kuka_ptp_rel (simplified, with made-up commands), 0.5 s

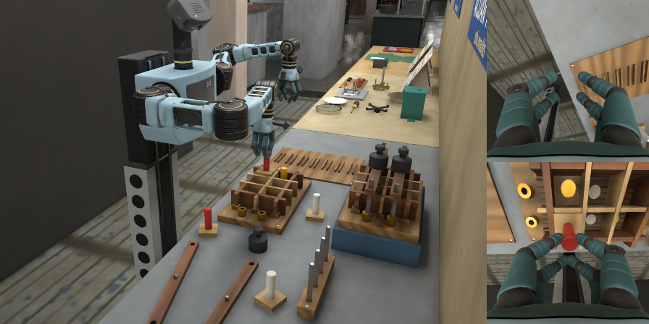R joints 90 12 -87 109 -88 95 7, 330 34 140, -1 -4 -100, 1 -100 4, 14, tips 19 -13 131, 19 18 131, -19 5 127, -19 -5 128. L joints 79 117 -65 120 -78 100 -16, 272 499 217, 0 1 -100, 94 -35 0, 28, tips 18 22 131, 19 -22 131, -19 -22 131, -19 21 131. Torso joints 685. Base. Camera 797 -1253 693, -36 85 -39, 92 39 0

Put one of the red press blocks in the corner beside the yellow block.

R: PTP_REL {A1 -1.02, A2 0.04, A3 -1.35, A4 0.04, A5 -1.47, A6 -1.13, A7 -0.04}
R: GRIP(0.0)
